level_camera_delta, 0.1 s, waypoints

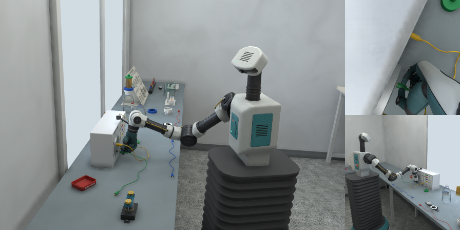R -238 843 1785, -31 62 -72, 5 76 64, 0, tips 18 35 106, 19 55 108, 7 45 62, -10 43 56, -22 42 50. Base. Camera 896, 2 32 95, 100 -5 0

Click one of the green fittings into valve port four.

R492499500499501500499t502515492i503485490m500500500r500500500l500500500 B500500500
